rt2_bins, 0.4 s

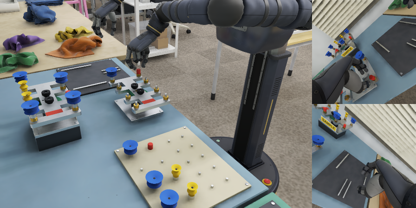R 536 -349 183, 0 1 -100, 100 0 0, 37, tips 15 21 124, 24 72 125, 6 73 125, -10 40 66, -21 39 59. L 505 -104 120, 1 0 -100, -100 6 -1, 24, tips 15 -25 124, 25 -64 125, 7 -64 124, -10 -42 58, -22 -40 53. Base. Camera 934 791 547, -42 -74 -52, -87 49 1

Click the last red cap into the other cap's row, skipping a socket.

0 128 128 128 128 128 128 157 128 128 128 128 128 128 128 128 128 128 128 128 128 128 128 151 192 136 128 127 168 185 128 126 128 127 129 128 128 128 128 128 131 132 129 129 130 128 128 128
